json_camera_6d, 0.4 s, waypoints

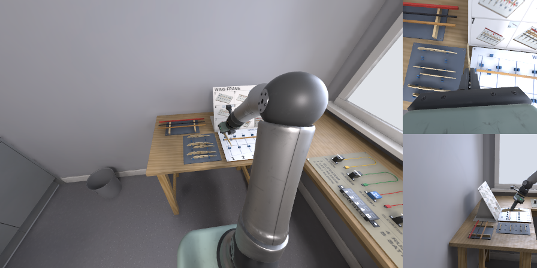R 134 -15 807, -17 30 94, 94 -23 24, 2. Base. Camera 1500, 0 -72 -69
{"arm": {"position": [0.134, -0.015, 0.807], "rotation": [-0.284, -0.928, 0.242, 0.944, -0.226, 0.241], "gripper": 0.002}, "base": [0.000, 0.000, 0.000]}

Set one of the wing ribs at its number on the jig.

{"arm": {"position": [0.166, 0.013, 0.827], "rotation": [-0.117, -0.955, 0.273, 0.991, -0.094, 0.096], "gripper": 0.000}, "base": [0.000, 0.000, 0.000]}
